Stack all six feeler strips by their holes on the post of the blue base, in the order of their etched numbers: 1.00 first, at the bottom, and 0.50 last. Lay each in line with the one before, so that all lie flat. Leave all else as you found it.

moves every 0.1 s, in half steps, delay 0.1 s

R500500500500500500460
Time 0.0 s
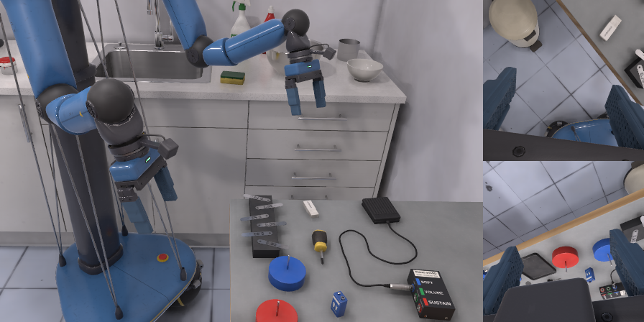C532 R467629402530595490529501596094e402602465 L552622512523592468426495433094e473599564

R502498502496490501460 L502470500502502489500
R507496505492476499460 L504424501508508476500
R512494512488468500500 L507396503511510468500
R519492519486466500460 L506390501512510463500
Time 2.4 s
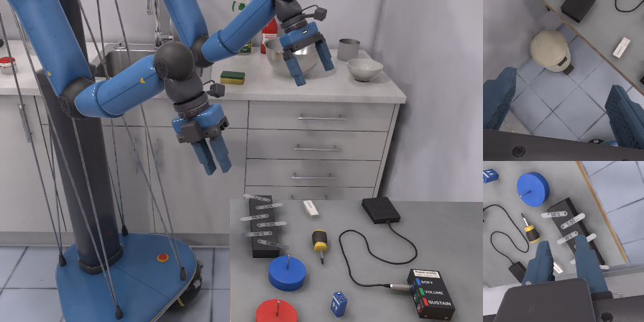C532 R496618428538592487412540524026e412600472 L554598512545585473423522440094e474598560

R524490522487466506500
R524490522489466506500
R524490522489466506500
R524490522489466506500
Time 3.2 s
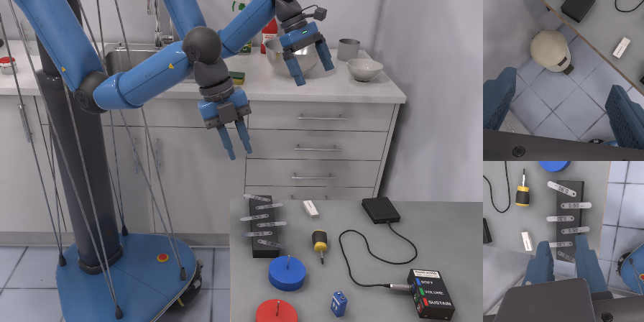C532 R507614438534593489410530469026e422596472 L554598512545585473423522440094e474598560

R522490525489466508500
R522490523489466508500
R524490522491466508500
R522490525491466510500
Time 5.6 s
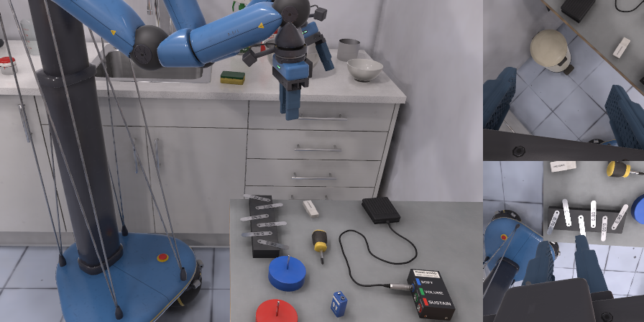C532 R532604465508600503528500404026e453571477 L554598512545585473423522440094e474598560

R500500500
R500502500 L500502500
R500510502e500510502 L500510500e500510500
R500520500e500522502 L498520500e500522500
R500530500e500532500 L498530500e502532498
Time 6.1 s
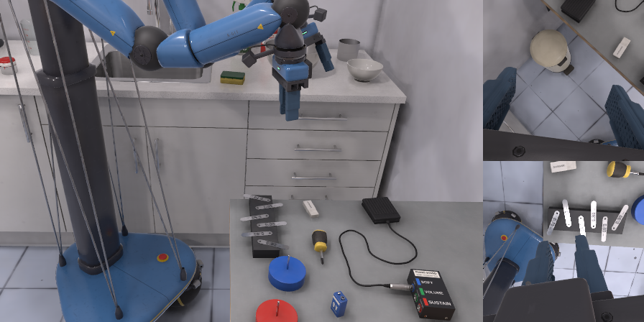C532 R532605465509600503528500404026e453572477 L554599512545585473423522440094e474599560

R500538500e500540500 L500538500e500538500
R500548500e498544502 L500548500e498542500
R500552500e498546500 L500552500e494544503
R498546500e498544500 L500546500e498542500
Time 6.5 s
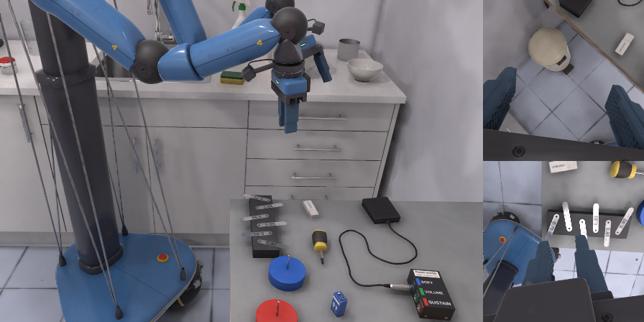C532 R532613465509600503528500404026e453580477 L554607512545585473423522440094e474607560

R498540500e500542500 L500538500e500540500
R500538500e500540500 L500538500e500540500
R500540500e500540500 L500540500e500540500
R500538500e500540500 L500538500e500540500
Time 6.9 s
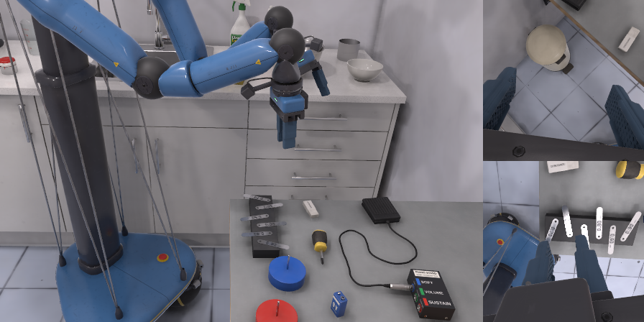C532 R532624465509600503528500404026e453592477 L554618512545585473423522440094e473618561

R500540500e500540500 L500538500e500540500
R500538500e500540500 L498538500e500540500
R498540500e500540500 L498540500e500540500
R498538500e500540500 L500538500e500540500
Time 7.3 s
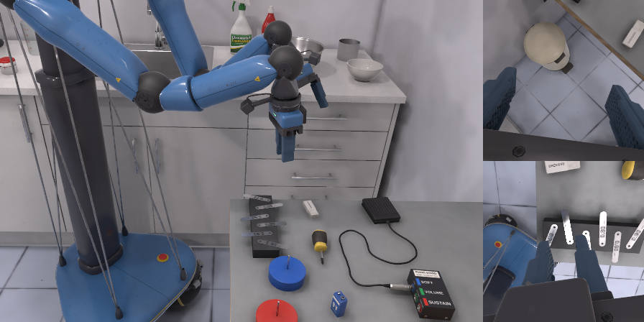C532 R532633465509600503528500404026e453601477 L554627512545585473423522440094e473627561

R500538500e500540502 L500540500e500540500
R500540500e500540502 L500540500e500540500
R500540500e500540502 L500540500e500540500
R500538500e500540502 L498538500e500540500
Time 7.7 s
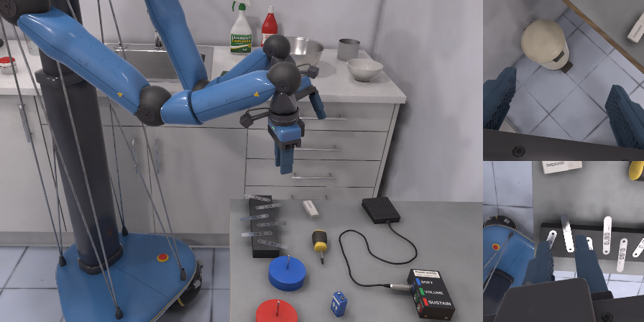C532 R532641465509600503528500404026e453607477 L554635512545585473423522440094e473634561

R500538500e500540500 L498538500e500540500
R498538500e500540502 L500538500e502540500
R498538500e500542502 L500538500e502540500
R500540500e500542502 L500538502e502540500
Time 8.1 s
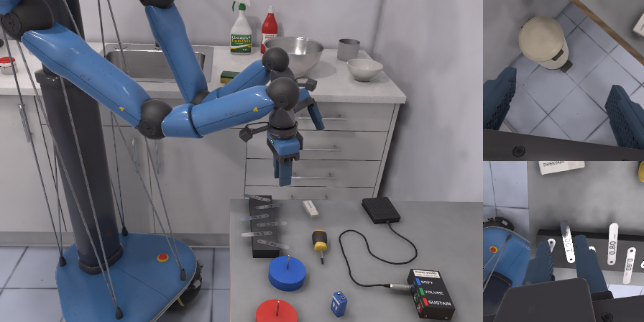C532 R532651465509600503528500404026e453619477 L554645512545585473423522440094e473645561

R500536500e502540502 L500536500e502540498
R500528500e504538499 L500528500e505538495
R500518500e502526502 L498518500e506526497
hold
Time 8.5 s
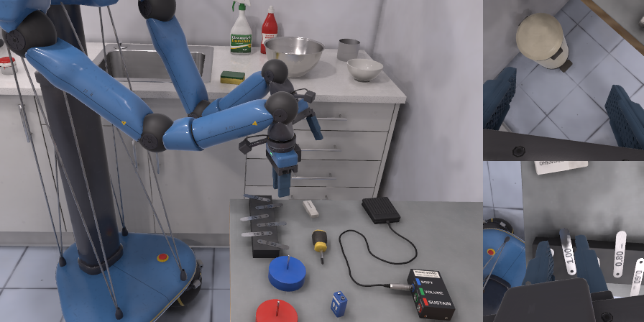C532 R532658465509600503528500404026e453625477 L554652512545585473423522440094e474652560

hold
hold
hold
hold
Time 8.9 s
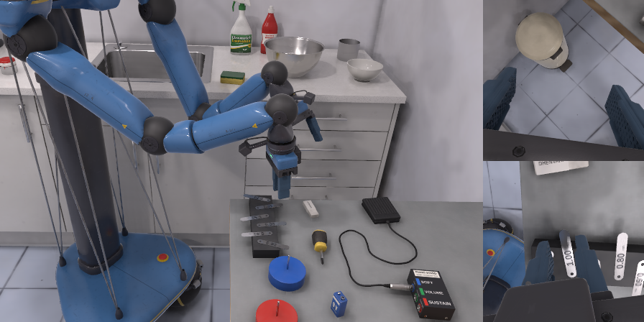C532 R532658465509600503528500404026e453626477 L554652512545585473423522440094e474653560

R502524502
R504546501
R504544501
R502528502 L500500500
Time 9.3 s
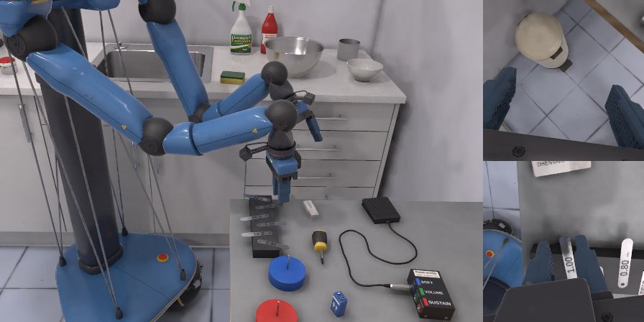C532 R533665465508600503528500404026e452627477 L554653512545585473423522440094e474653560

R500518502
R500510500
R500504500
hold
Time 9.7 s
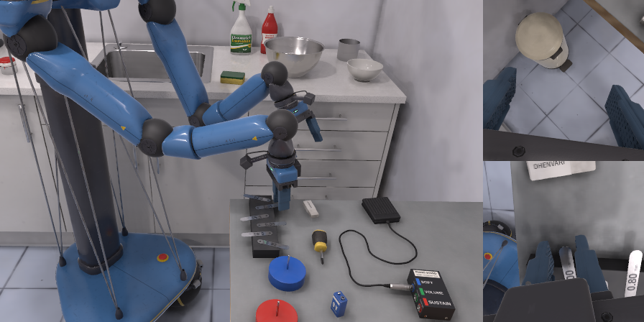C532 R533668465509600503528500404026e452628477 L554653512545585473423522440094e474653560

hold
R500498500500500500474
hold
hold
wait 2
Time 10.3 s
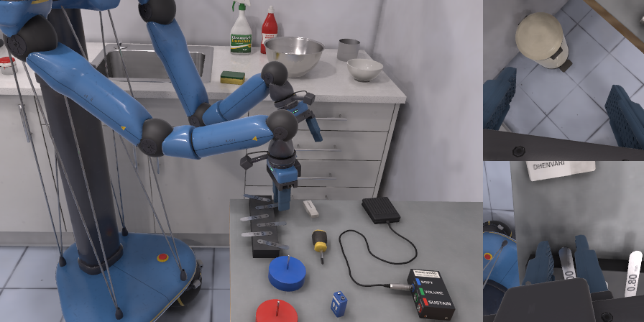C532 R534668465509600503528500404019e452628477 L554653512545585473423522440094e474653560

hold
hold
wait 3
R498496500
R498488500
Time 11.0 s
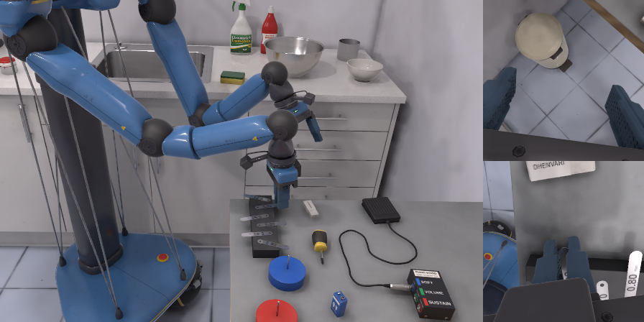C532 R533668465509600503528500404012e452628477 L554653512545585473423522440094e474653560

R500474500
R500454500
R500456500
R500478500
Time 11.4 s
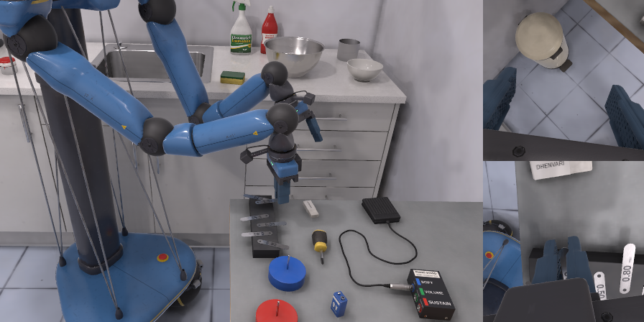C532 R533662465509600503528500404012e453627477 L554653512545585473423522440094e474653560

R500494500
hold
hold
R499484494500516500500
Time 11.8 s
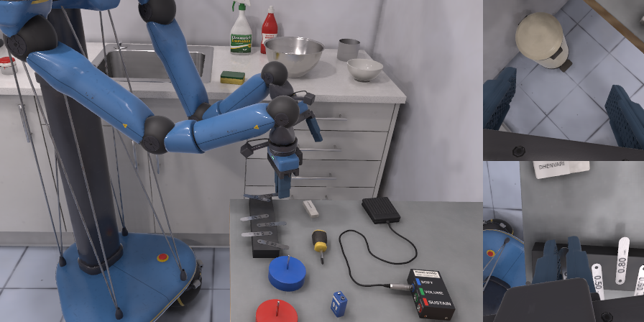C532 R533660465509600503528500404012e454626477 L554653512545585473423522440094e474653560

R498472488500532500500
R495472481502538500500
R494480475502538500500
R493488471502538500500
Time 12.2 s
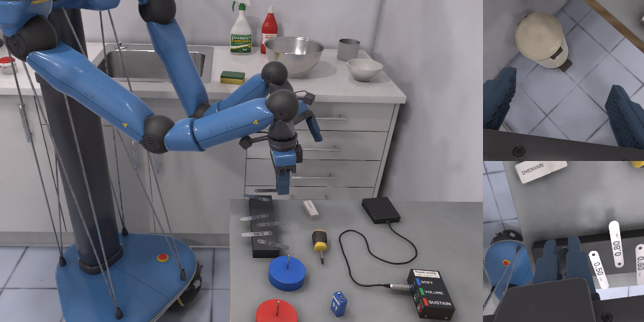C532 R533654461509600501501501400012e454624475 L554653512545585473423522440094e474653560

R493494469500538500500
R493498469500538498500
R493500469502538498500
R493500469502538500500
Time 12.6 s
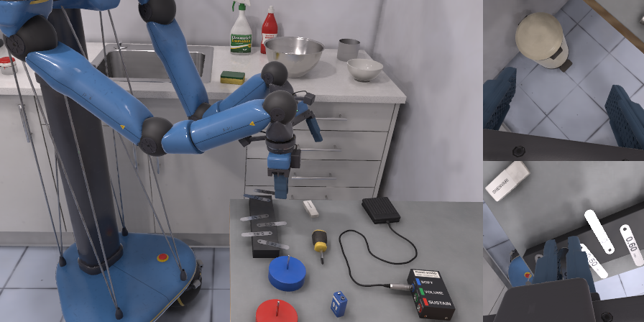C532 R531653455510599499476502403012e453625473 L554653512545585473423522440094e474653560

R493500469500538500500
R493500469500538498500
R493500469500538498500
R493498469500538498500
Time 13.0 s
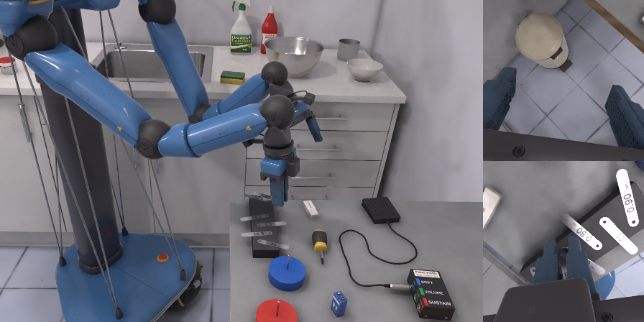C532 R530654448511599497449503414012e452625470 L554653512545585473423522440094e474653560

R493498469500536498500
R493498469502536498500
R493500469502538498500
R493500469500538498500
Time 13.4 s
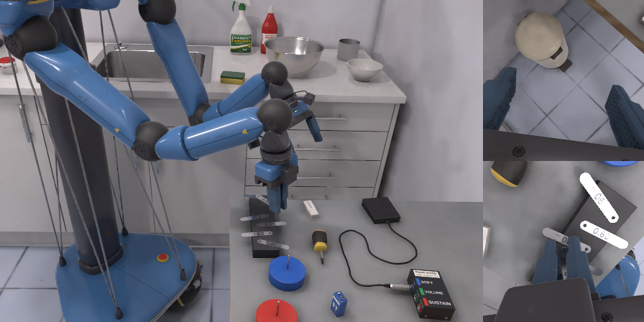C532 R528654440511599494424505435012e451625467 L554653512545585473423522440094e474653560

R491500469500538498500
R491498469500538498500
R493498469500538498500
R493498469500538500500
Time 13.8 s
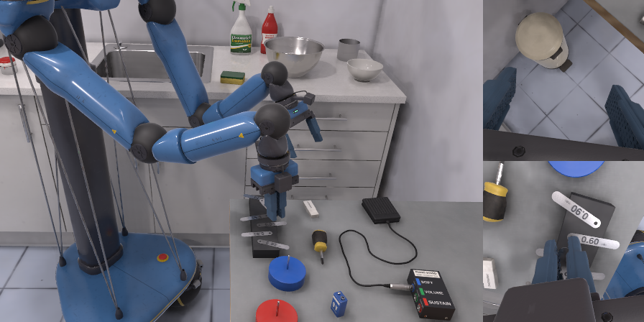C532 R527653433510599491409506460012e451625464 L554653512545585473423522440094e474653560

R493500469498538500500
R493500469498538498500
R491498469500536498500
R491498469500538498500
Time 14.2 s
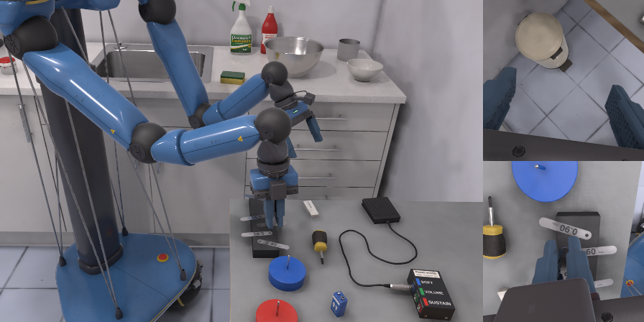C532 R525654426508599488401506487012e451623461 L554653512545585473423522440094e474653560

R493498469498538498500
R493500469498538498500
R491500469500538498500
R491498469500538498500
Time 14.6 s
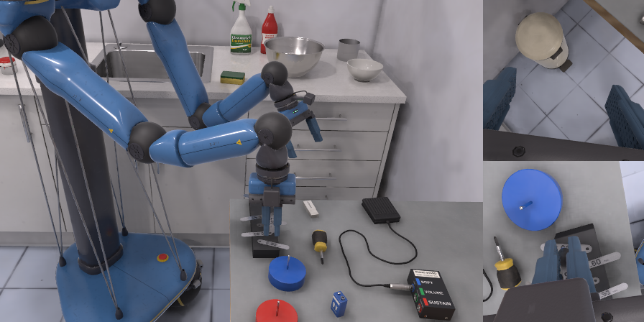C532 R523654419505599485402508517012e451621459 L554653512545585473423522440094e474653560

R491498469498536498500
R491498471498536498500
R491500471498538500500
R493498469498538500500
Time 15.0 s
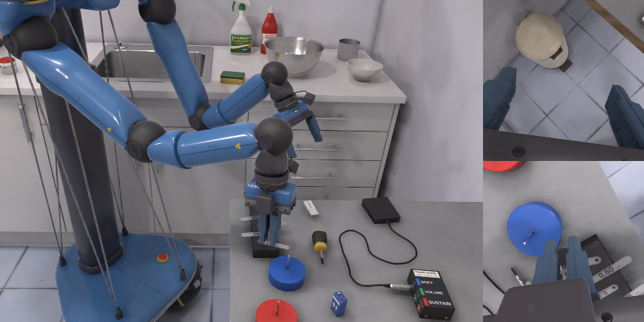C532 R522654413502599484409509541012e451619456 L554653512545585473423522440094e474653560

R493498469498538498500
R491502469498538498500
R491504469498538498500
R491506471498538500500
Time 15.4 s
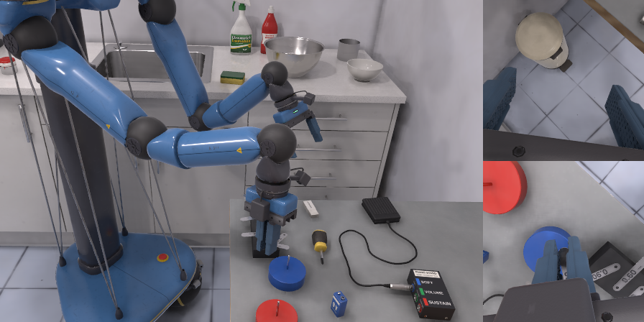C532 R520654406497598482425510565012e452615453 L554653512545585473423522440094e474653560

R491506473498536500500
R492506479498536500500
R496504487498534498500
R497502494498522498500
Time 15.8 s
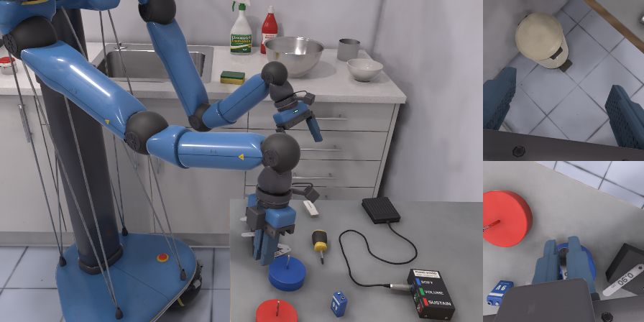C532 R518656401492598483449511585012e454609449 L554653512545585473423522440094e474653560

R498500498500508500500
hold
R500498500
hold
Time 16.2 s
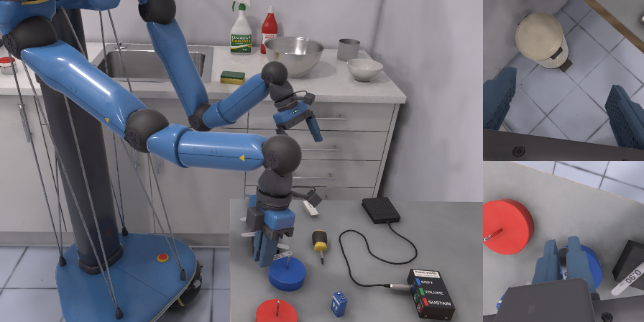C532 R518656400491598483452511587012e454608449 L554653512545585473423522440094e474653560

R500500500
R500504500
R500506500
R500506500
R500506500
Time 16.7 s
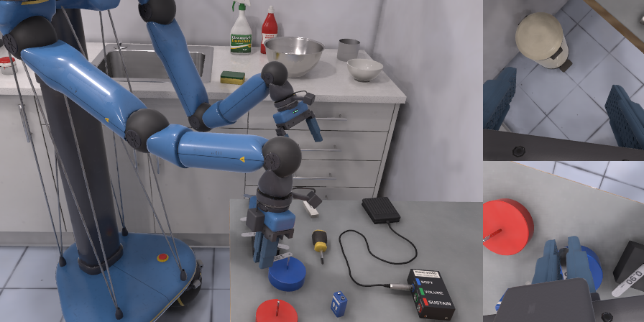C532 R518657400491598483452511587012e454608449 L554653512545585473423522440094e474653560

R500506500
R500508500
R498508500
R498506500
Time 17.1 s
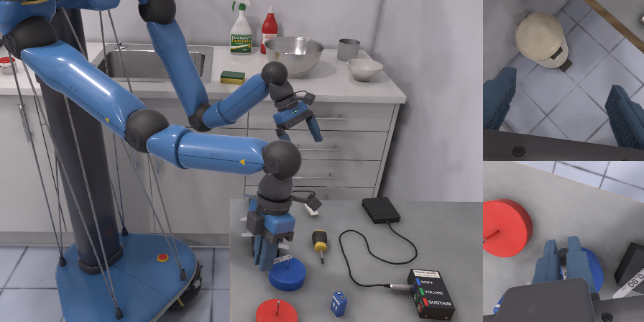C532 R518659400491598483452511587012e454609449 L554653512545585473423522440094e474653560

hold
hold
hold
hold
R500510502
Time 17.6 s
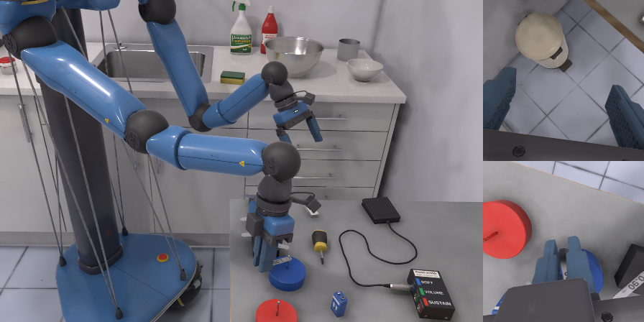C532 R518659400491598483452511587012e454609449 L554653512545585473423522440094e474653560

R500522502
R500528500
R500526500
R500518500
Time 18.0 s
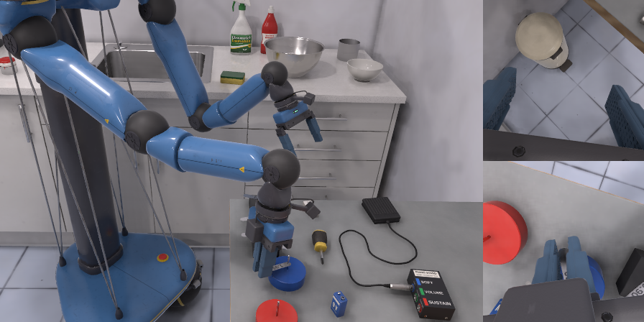C532 R518664400491598483452511587012e454609449 L554653512545585473423522440094e474653560

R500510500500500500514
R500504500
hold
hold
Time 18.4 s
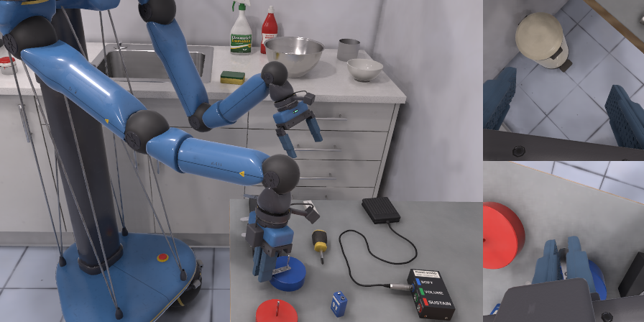C532 R518666400491598483452511587017e454609449 L554653512545585473423522440094e474653560

hold
hold
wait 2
R500474500500500500496
R500450502500498500500
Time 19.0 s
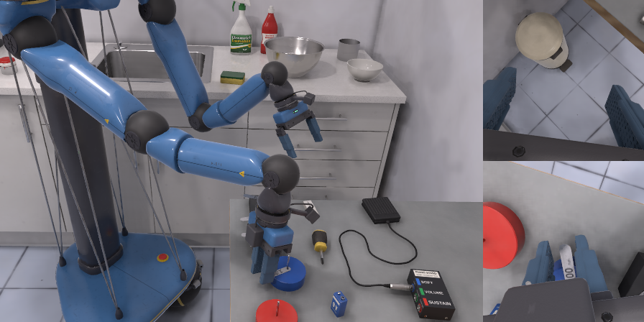C532 R518664400491598483452511587026e454609449 L554653512545585473423522440094e474653560

R503448506500484500500
R504462510502468500500
R506478511502462500500
R506492513502462502500
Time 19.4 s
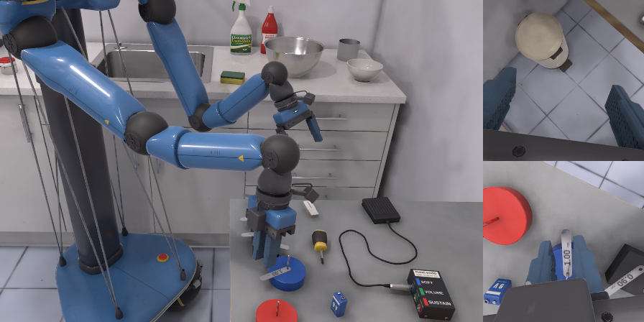C532 R519655402495598482436511576022e453611450 L554653512545585473423522440094e474653560

R507498515502462502500
R509498515502462500500
R509500515502462500500
R507500515502462502500
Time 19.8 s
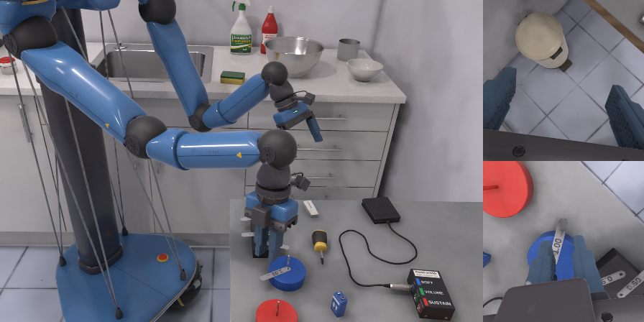C532 R521655405499598483418509557022e453614452 L554653512545585473423522440094e474653560

R507500515502462502500
R507500515502462502500
R507500515502462502500
R509498515502462502500
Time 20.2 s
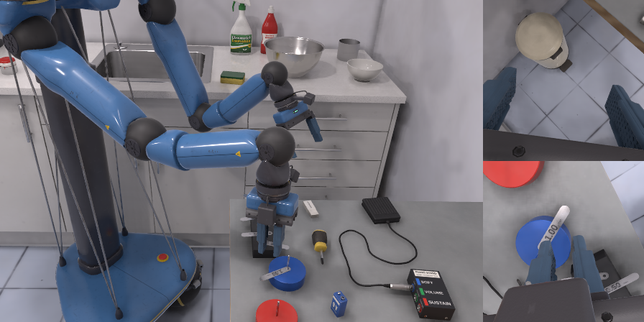C532 R522655408503599485405507531022e452616453 L554653512545585473423522440094e474653560

R509500515502462502500
R507498515502462500500
R507500517502462502500
R507500517500462502500
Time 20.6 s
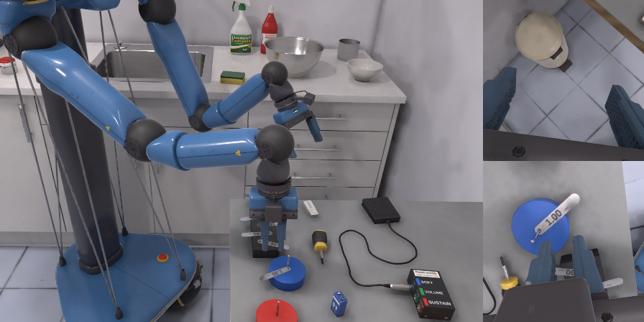C532 R524655411506599487400506502022e452617454 L554653512545585473423522440094e474653560

R507500515500462502500
R507498515500462502500
R507498515500462502500
R505500517502462502500
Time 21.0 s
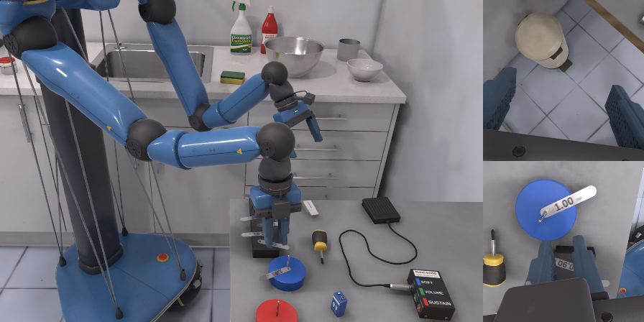C532 R526655415508599489404505473022e452617455 L554653512545585473423522440094e474653560

R505500515502462502500
R507500515500462502500
R507500515500462502500
R507498515500462502500
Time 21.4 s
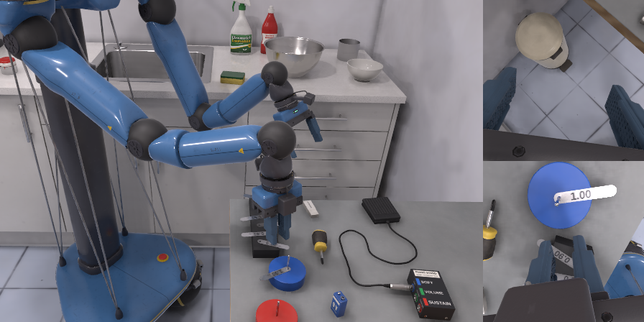C532 R527655419509599493418503443022e452618456 L554653512545585473423522440094e474653560

R505498515500462502500
R505500517498462502500
R507504517498462502500
R507506515500462502500
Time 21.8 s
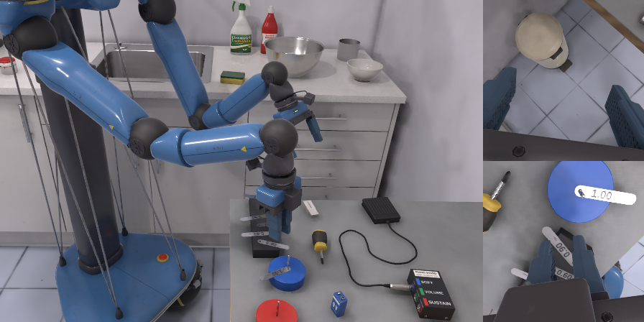C532 R529655422509599495435502424022e453617457 L554653512545585473423522440094e474653560

R506510513500462502500
R504512513498462502500
R504510512498462500500
R503508508500464500500
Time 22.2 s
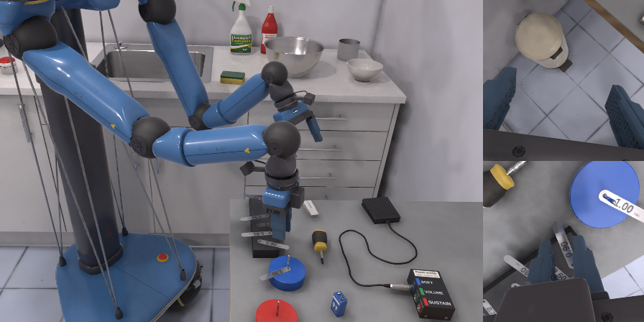C532 R530658425509600497464500407022e453617458 L554653512545585473423522440094e474653560

R501504504500478500500
hold
hold
hold
R516524497
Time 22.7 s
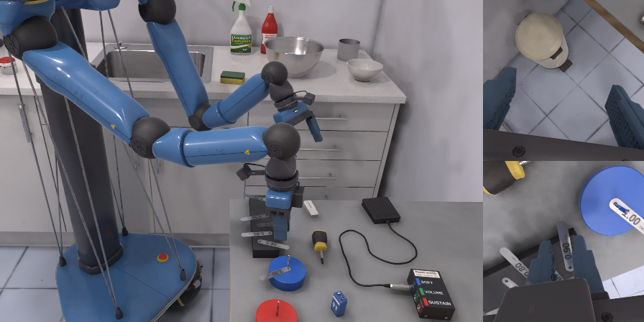C532 R530659426509600498473500404022e453618458 L554653512545585473423522440094e474653560

R529546493
R523540494
R510526496
R502516500
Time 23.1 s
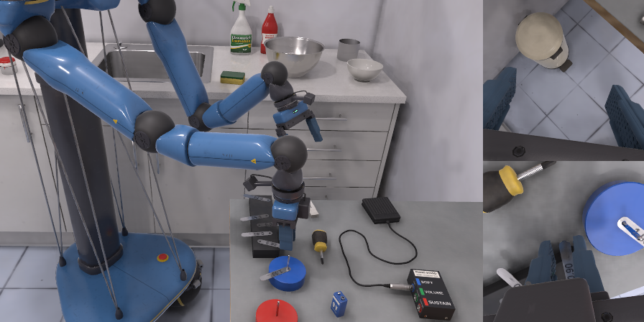C532 R534666424509600498473500404022e456612458 L554653512545585473423522440094e474653560

R498508500
R500504500
hold
hold
